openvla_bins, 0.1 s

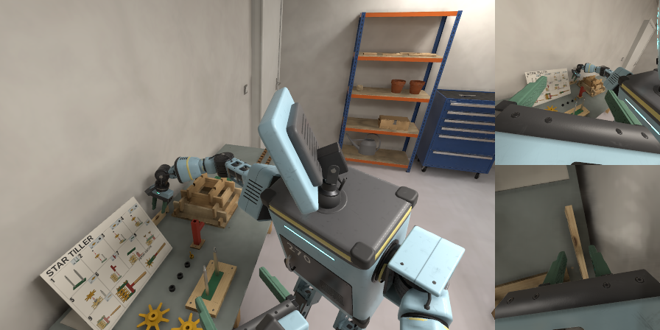R -453 225 1359, -24 89 38, -93 -32 17, 42. L -22 212 448, -50 -35 79, 87 -22 45, 110. Base. Camera 927, -1 -88 -48

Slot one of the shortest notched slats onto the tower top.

127 130 128 128 128 128 98 128 128 128 128 128 128 255 128 128 128
